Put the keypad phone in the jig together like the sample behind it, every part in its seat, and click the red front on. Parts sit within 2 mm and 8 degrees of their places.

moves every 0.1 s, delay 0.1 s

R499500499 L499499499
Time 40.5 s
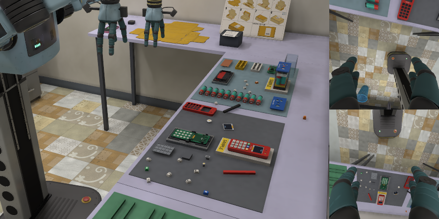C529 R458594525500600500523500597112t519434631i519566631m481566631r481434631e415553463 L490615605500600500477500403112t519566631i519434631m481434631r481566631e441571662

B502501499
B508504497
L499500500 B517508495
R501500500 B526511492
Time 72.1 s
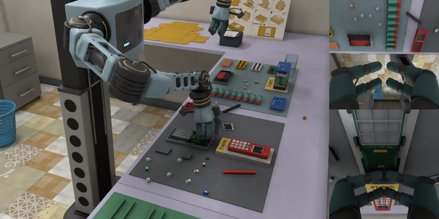C529 R541672503527596489539500592004t519490610i519510610m481506609r481493609e477596455 L556615614489599505461500408007t519512609i519488609m481488609r481512609e522578674

hold
hold
R499500500
R499502500
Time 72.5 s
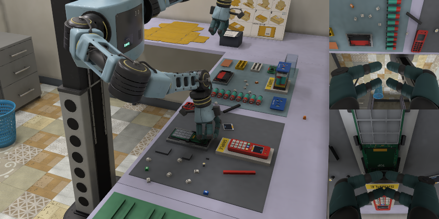C529 R541672503527596489539500592004t519490610i519510610m481506609r481493609e477596455 L556615614489599505461500408007t519512609i519488609m481488609r481512609e522578674

hold
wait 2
Rt500501499i500497498m500499499
Rt500500501i500500501m500501500r500501500
Rt500498500i500502500m500502500r500498500
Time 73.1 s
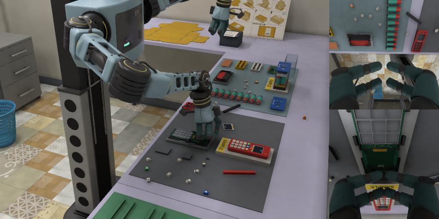C529 R541672503527596489539500592004t519490610i519510610m481507609r481493609e477596455 L556615614489599505461500408007t519512609i519488609m481488609r481512609e522578674

Rt500495500i500505500m500504500r500495500
Rt500494500i500506500m500507500r500493500
R499500499t500494500i500506500
Rt500498499i500502499
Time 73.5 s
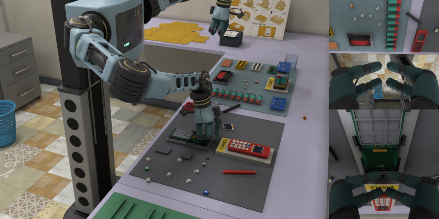C529 R541672503527596489539500592013t519485609i519514609m481513609r481488609e477596455 L556615614489599505461500408007t519512609i519488609m481488609r481512609e522578674

Rr500498500
R499494499t500501500
R499485499i500499500
R498477490
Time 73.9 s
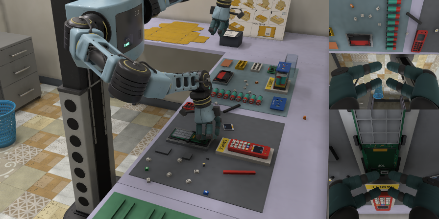C529 R541671503527596489539500592014t519485609i519515609m481514609r481486609e477595455 L556615614489599505461500408007t519512609i519488609m481488609r481512609e521578674

R496475475501500502500
R494480457502501504500
R492489443503501507500e470487480
R492496436503500508500e471491483
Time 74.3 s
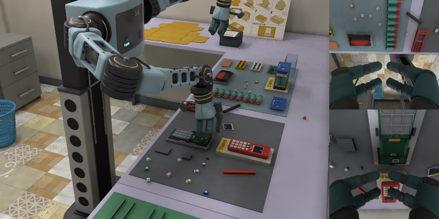C529 R540664491523597491540500592013t519485609i519515609m481515609r481486609e470591450 L556615614489599504461500408007t519512609i519488609m481488609r481512609e521578674

R491501435503500509500e476492487
R493505445503500508500
R494510460503500507500
R496510476502500505500
